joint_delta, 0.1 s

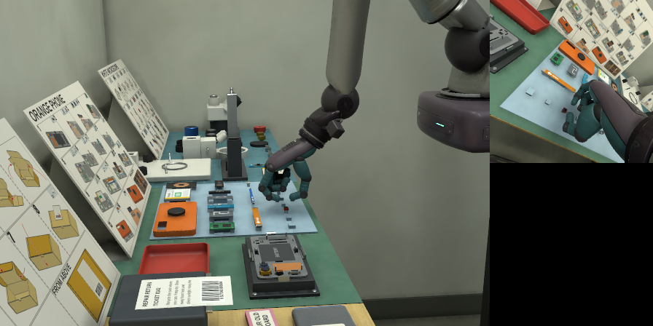R joints -9 46 -5 130 1 -33 6, 452 30 24, 0 0 -100, 100 -2 0, 8, tips 18 31 106, 18 64 108, 6 44 74, -10 40 66, -21 39 60. Torso joints 720. Base. Camera 589 1148 406, -5 -97 -25, -100 6 -2

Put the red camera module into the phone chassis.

R500505501497497498499500t500500500i500500500m500500500r500500500l500500500
